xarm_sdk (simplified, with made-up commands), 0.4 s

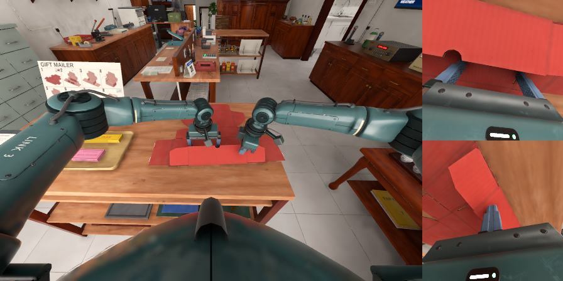R 476 -124 49, 12 14 -98, -96 26 -8, 0. L 538 31 16, 15 0 -99, -2 100 0, 110. Base. Head 0 46. Camera 107 1 483, 70 0 -71, 0 -100 0
right.set_servo_cartesian([476.5, -124.4, 48.7, -175.5, 9.7, -104.4])
right.set_gripper_position(0)
left.set_servo_cartesian([538.0, 30.9, 16.0, 180.0, 8.6, -178.8])
left.set_gripper_position(848)
base.move(0.0, 0.0, 0.0)
head.move(0.0, 45.6)

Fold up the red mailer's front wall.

right.set_servo_cartesian([466.6, -126.9, 54.4, -178.0, 9.9, -113.8])
left.set_servo_cartesian([534.9, 31.1, 2.0, 179.9, 7.8, -179.3])
left.set_gripper_position(850)
base.move(-0.2, 0.2, 0.0)
head.move(0.0, 45.5)
